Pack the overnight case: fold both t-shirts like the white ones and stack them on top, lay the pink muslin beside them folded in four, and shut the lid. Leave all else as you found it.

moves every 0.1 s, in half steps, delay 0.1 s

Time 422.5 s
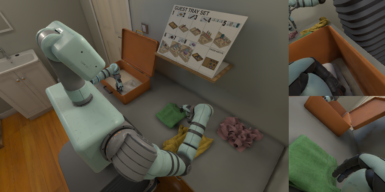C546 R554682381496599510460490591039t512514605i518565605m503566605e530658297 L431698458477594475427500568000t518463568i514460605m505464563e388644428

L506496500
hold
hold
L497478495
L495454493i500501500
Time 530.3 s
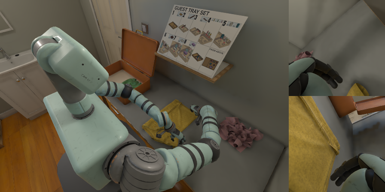C546 R577697394523594525452489587023t513522604i518557606m503557605e553632302 L537695341500600500406500535029t512482604i518439605m503439605e462641399

hold
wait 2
R497496497
L499498501
hold
hold
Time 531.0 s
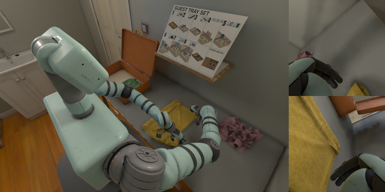C546 R577697394523594525452489587023t513522604i518557606m503557605e553632302 L537695341500600500406500535029t512482604i518439605m503439605e462641399

hold
R497500497 L499504499
R497508497 L497512497
R499514499 L497518497
R501516499 L498522496
R501518499 L497526497
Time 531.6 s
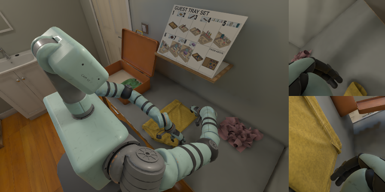C546 R577700394523594525452489587023t513522604i518557606m503557605e550634304 L537699341500600500406500535029t512482604i518439605m503439605e461642397

R499518499 L497526497
R498514496500500500500 L497520497
R497508497 L497512497
R497502497 L499504499
hold
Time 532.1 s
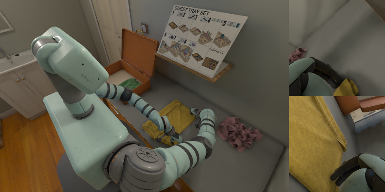C546 R578704394522594525452489587022t513522604i518557606m503557605e548636306 L537704340500600500406500535029t512482604i518439605m503439605e461644395

hold
hold
R497500500t500499501 L497500500
R499504499 L497502500t501501501
hold
Lt502501501
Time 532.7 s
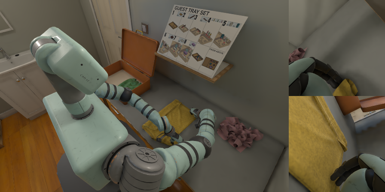C546 R578704393523594525452489587022t512522604i518557606m503557605e547636307 L537705340500600500406500535029t512481604i518439605m503439605e461644395

Rt501498501
L500502500499500499500
Rt502498500 Lt503502500
Lt503502500
Rt501501500i500497500m500497500 Lt502498500i500503500m500503500
R499504501t501508498i500494498m500497499 L497502500t501494499m500501499
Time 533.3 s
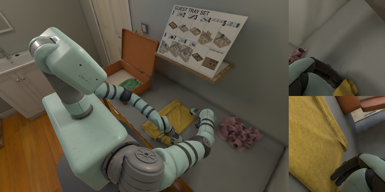C546 R578705393523594524452489587022t512523604i518557606m503557605e547636307 L537705340500600500406500535029t512482604i518439605m503439605e461644395

R497504503t502520494i499487496m500494498 L496502502t502484497i499509498m500504499
Rt505531487i499480492m500491496 L495502503t501496500i500504500m500504500
R496500502t506532482i499479490m500489495 L495502503t501494499i500504499m500502500
R494498500t504524486i499481491m500491497 L494502500t502482493i500512496m500507498
R494498500t505523486 L494502500t504470485i499522491m500511496
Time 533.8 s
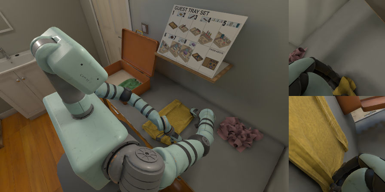C546 R578705394523594524452489587000t513539600i517547603m503548602e547636308 L537705340500600500406500535016t513474603i518446605m503444605e460645395

R494498500t505523486i498480491m501493498 L494500500t504469483i499521490m500512495
R496500502t505524485i498479490m501493497 L494498500i499518491
R495500503t505525484i497479489m501492497 L494500500t504474485i499519491m501508497
Rt505526483i498478488m500492496 L496500502i499521490m501508497
Rm500491496 Lt504474484m501509497
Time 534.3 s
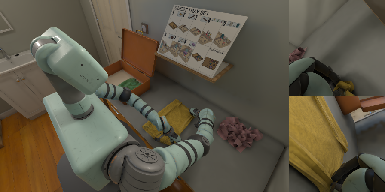C546 R577705395523594525452489587000t513540600i518546604m504545603e546636309 L536705340500600500406500535000t513464601i517452603m503451602e459645396

Ri498477488 Lt504473484i499523489m500510497
Rt505527483 L496500502t504472483
Li498523488m501510496
Ri498477487 Lt505471481i498524487m501511495
Rt506528482i498476487m502492496 Lt504470481i498525487
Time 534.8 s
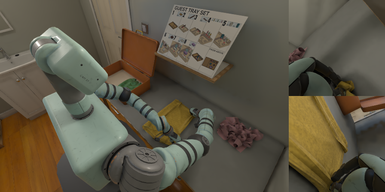C546 R577705395523594525452489587000t512540601i518546604m502544603e546636309 L535705340500600500406501535000t514464602i518452604m504453604e459645396

Lt504470481
Rt506528481
Rt506529480i498476486m502491495 L499500501t505469480i498525486m502510495
R496496502497500497500 L496490504499500499500
R495488503494500495500 L493476507497500497500
R492478506494500492500 L489464509494502495500m500511495
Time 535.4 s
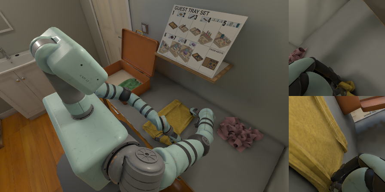C546 R577705395524594523452491587000t513540601i518546605m503544603e547635308 L535704341501600499406501535000t514464602i518453605m505454604e458645398

R489472506492500491500e521474495 L485456514493502493500
R485472508491498489500 L478458518491500492500
R486474509492498490500 L476462524491500492500i498526486
R485478511494500492500 L472468528491500495500
R484482512494500492500 L469472531491500495500t504468480
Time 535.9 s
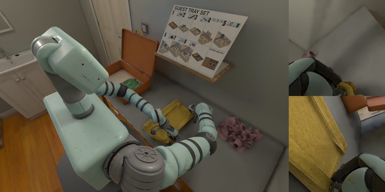C546 R575699397532593517451501587000t513540601i518546605m504544603e552628308 L531693346508599492407510535000t514465602i518453605m504454604e450643408

R482484514494500492500i498475486 L469476534493500493500m500511494
R482486517494500492500 L468482536494500495500
R482490514491500492500 L466488534494500495500t505467479i498526485
R482492514492500491500m501490495 L465492536493500493500i498527485
R482496514494500492500 L467498537493500493500
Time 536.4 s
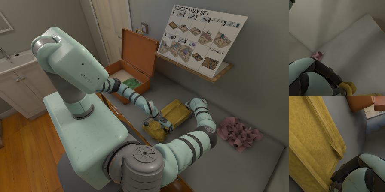C546 R571696402539591511451511587000t513540601i518545605m504544603e551624313 L522689356513598485408518534000t514464603i518453605m504454604e437641417

R482498517494500492500 L467502537493500493500
R482502514492498491500 L467506537493500493500m500512494
R482504514492498491500t505530480 L468510536493500493500
R484508512492500491500 L469518531493500493500
R488512511492500491500 L472526528490500493500t505466478i498528484
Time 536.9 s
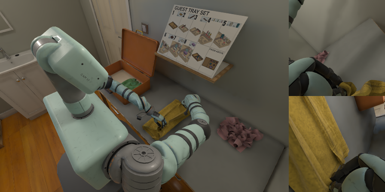C546 R567697406547588505452520585000t514540601i518545605m507544605e545623321 L514691366520595478409527532000t514464603i518453606m502456604e423639423

R489518509492500491500i497475485 L477532522490500493500
R490520505491500489500 L482538517491500492500
R493516502492500491500 L489532509493500493500
R496510499495498493500 L493522505496500496500
R497504497 L497512500
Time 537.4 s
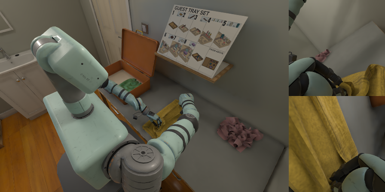C546 R565703408554584499454531583000t514541602i519546605m507545605e537626328 L509700371526592470411535530000t514464603i518453606m502456604e418639423

Rm497488493
L500498497
hold
hold
hold
L501498496
